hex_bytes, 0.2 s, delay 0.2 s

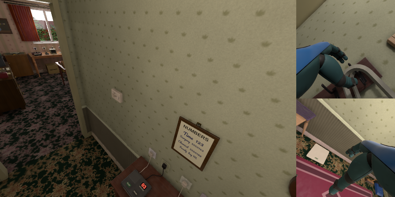R -281 1011 -858, -3 100 3, -82 0 -57, 96, tips 15 -12 123, 21 106 124, 4 106 125. L -314 237 -1610, -72 34 -60, 26 94 22, 60, tips 15 -9 124, 21 -84 125, 4 -84 125. Base. Camera 1914, 4 50 86, 100 -9 0

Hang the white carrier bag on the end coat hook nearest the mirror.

80080080080080080000080080080080080080080080080080380077E8008008005FA800800800800800800800800800800800800
